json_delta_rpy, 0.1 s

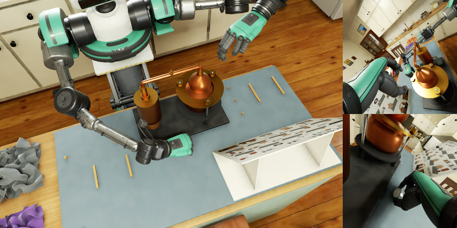R 552 124 34, -14 18 -97, -5 98 19, 16, tips 15 23 124, 15 65 125, 6 44 70, -10 40 62, -21 40 56. L 430 323 335, 14 -31 -94, -36 87 -34, 44, tips 15 -17 125, 24 -77 126, 7 -76 126, -10 -40 66, -22 -39 60. Base. Camera 930 13 929, -51 11 -85, 31 95 -7

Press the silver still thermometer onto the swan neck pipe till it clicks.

{"right": {"grip": 0.01, "middle": {"middle_x": 0.1, "middle_y": 0.1, "middle_z": -1.7}, "ring": {"ring_x": 0.0, "ring_y": 0.0, "ring_z": -1.6}, "little": {"little_x": -0.2, "little_y": -0.1, "little_z": -1.2}}}
